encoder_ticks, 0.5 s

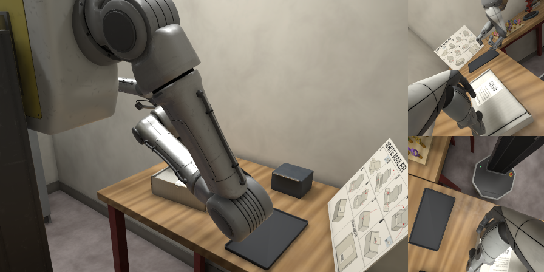R joints 10 29 -62 133 1 -111 -88, 407 -180 167, 77 -36 -53, -48 22 -85, 24, tips 15 23 122, 17 78 124, 7 47 80, -11 43 71. L joints 48 41 -68 106 74 -49 -24, 542 40 162, 0 -1 -100, 0 100 -1, 20, tips 16 -25 122, 17 -77 124, 7 -47 80, -11 -44 71. Torso joints 915. Base. Camera -362 -635 618, 80 49 -34, 53 -85 1
2160,2382,1341,3561,2055,786,1047,24,15,23,122,17,78,124,7,47,80,-11,43,71,2600,2520,1270,3259,2888,1486,1773,20,16,-25,122,17,-77,124,7,-47,80,-11,-44,71,915,0,0,2048

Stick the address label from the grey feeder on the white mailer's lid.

2159,2383,1341,3561,2055,786,1047,24,16,22,122,17,78,124,7,47,80,-11,43,71,2621,2570,1301,3243,2986,1466,1696,21,15,-25,122,17,-76,123,7,-47,80,-11,-44,71,915,0,0,2048
